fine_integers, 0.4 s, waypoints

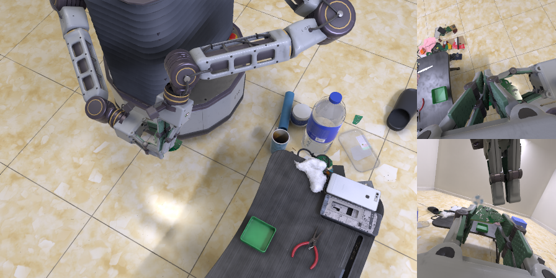R 482 290 491, 2 100 1, 100 -2 1, 51. L 504 321 551, 45 -2 -89, -1 -100 2, 3. Camera 903 705 1500, -43 -26 -86, -50 86 -2
48181,28991,49118,-12110,-12015,-12300,5055,50363,32063,55067,30393,-53,7169,335

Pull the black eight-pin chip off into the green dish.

48126,29080,49117,-12105,-12026,-12291,4082,50351,32395,55143,30397,-55,7178,0
